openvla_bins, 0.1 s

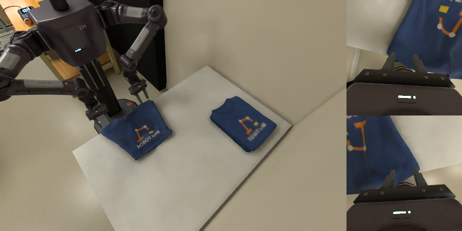R -416 52 995, 26 78 57, -85 47 -24, 50. L -197 -108 1098, 31 74 60, -63 63 -45, 48. Base. Camera 942, 0 -54 -84

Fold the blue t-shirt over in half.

128 130 132 124 122 119 116 128 130 132 129 137 135 112 128 128 128
